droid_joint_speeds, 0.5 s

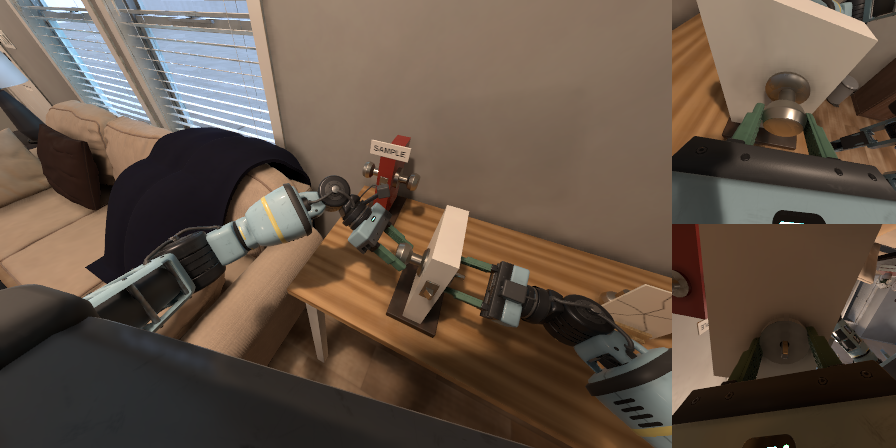R joints 37 52 -36 104 -36 43 63, 452 -156 167, 24 97 -1, -88 22 -43, 60. L joints 74 20 -60 82 -72 67 -59, 477 -54 168, -24 -84 -48, -97 25 5, 54. Torso joints 474. Base. Camera 146 19 576, 68 17 -71, 24 -97 0

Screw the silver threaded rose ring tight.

[0.09, 0.07, -0.14, 0.01, 0.12, -0.06, 0.48, 0.54, 0.00, 0.00, 0.00, 0.00, 0.00, 0.00, 0.00, 0.60, 0.000, 0.000, 0.000, 0.000]
